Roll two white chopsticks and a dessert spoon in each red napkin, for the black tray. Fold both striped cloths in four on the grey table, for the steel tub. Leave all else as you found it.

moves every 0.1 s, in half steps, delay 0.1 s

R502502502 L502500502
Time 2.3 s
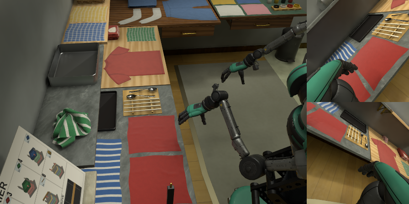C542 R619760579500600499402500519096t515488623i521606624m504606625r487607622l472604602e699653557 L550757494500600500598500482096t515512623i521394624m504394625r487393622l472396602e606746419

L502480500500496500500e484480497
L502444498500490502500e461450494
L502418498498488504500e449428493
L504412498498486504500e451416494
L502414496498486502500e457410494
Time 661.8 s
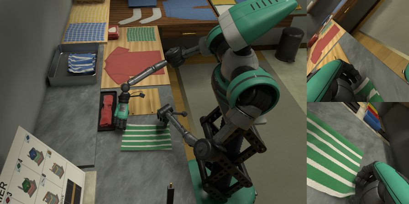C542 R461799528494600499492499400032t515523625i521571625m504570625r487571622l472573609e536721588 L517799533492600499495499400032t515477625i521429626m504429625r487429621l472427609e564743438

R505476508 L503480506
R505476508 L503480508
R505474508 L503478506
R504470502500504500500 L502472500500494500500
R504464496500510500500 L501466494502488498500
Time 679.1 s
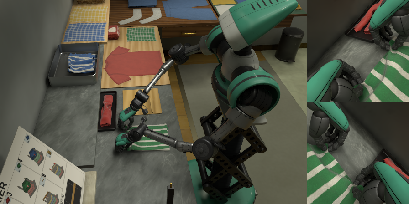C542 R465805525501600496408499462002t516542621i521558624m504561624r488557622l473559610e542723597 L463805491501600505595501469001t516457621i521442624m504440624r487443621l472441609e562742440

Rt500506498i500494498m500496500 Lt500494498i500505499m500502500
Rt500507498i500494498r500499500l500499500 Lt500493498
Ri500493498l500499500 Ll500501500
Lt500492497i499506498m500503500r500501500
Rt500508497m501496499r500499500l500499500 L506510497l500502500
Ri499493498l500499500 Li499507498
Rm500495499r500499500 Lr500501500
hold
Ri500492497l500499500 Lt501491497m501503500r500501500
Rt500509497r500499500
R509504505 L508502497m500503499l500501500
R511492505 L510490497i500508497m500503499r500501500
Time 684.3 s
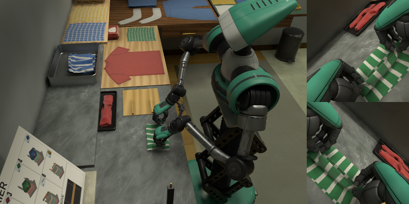C542 R514795528502600496403501475000t516542622i521557625m504557625r488552622l473554610e559721618 L513794493502600504598499481000t516457622i521442625m504444624r487448621l472446609e595748421

R508508501
hold
L502502500
hold
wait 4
R492494501 L492492499
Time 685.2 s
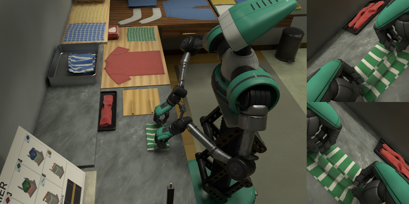C542 R515796528502600496403501475000t516542622i521557625m504557625r488552622l473554610e560722618 L515796493502600504598499481000t516457622i521442625m504444624r487448621l472446609e597749420

R482486500 L480484498
R478480498 L476480496
R480480498 L476482496
R480482498 L476484496
R480486498 L478488496
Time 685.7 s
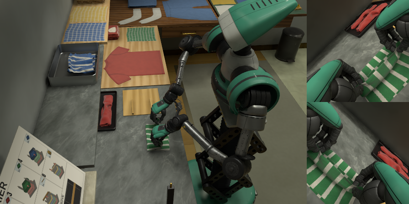C542 R509791528502600496403501474000t516542622i521557625m504557625r488552622l473554610e558720617 L508791492502600504598499481000t516457622i521442625m504444624r487448621l472446609e592748422

R480488498 L478488498
R482488500 L480488498
R490492501 L488492497
R498498500 L498498498
hold
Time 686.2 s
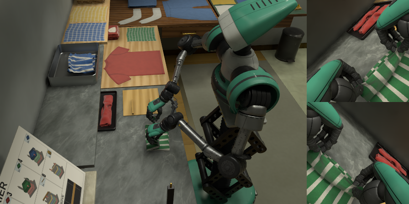C542 R505789527502600496403501474000t516542622i521557625m504557625r488552622l473554610e556720617 L503788492502600504598498481000t516457622i521442625m504444624r487448621l472446609e588748423

L502502500498500502500
hold
hold
R512510503 L512508501
R522518504 L522516502
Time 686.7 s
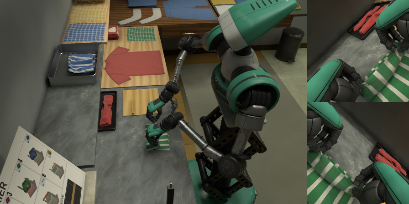C542 R505789527502600496403501475000t516542622i521557625m504557625r488552622l473554610e556720616 L503788492501600504598499481000t516457622i521442625m504444624r487448621l472446609e588748423

R526522504 L528522501
R526522502 L528522501
R522522502e495504492 L524522502
R520522502 L520522500
R518522502 L520522500
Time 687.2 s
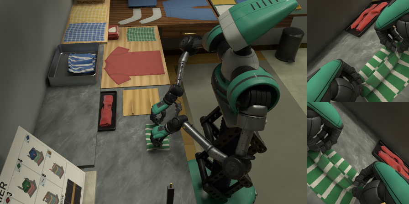C542 R511795528502600496403501475000t516542622i521557625m504557625r488552622l473554610e558721617 L510794492501600504598499481000t516457622i521442625m504444624r487448621l472446609e594749422

R520524502 L520522500
R518522502 L520520502
R518522502 L518522502
R516524503 L516522501e494500501
R514522503 L516522501
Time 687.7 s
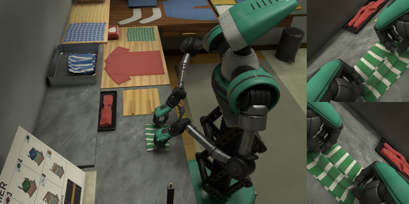C542 R515800528502600496403501474000t516542622i521557625m504557625r488552622l473554610e560723617 L514799493501600504598499481000t516457622i521442625m504444624r487448621l472446609e597749422

R510514501
L506506499
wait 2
Rt500509497i500492498l499501500 L504500500t500491497i500508497r500499500l500499500
R504500502t500502499i500497499m500499500r500504500l499504500 L506500499t500499500i500504499m501500500r500496500l500496500
R506500501t499494501i500502500m500503500r500507500l500505500 L506500499t499507502i500499500m500497501r500493500l500494500
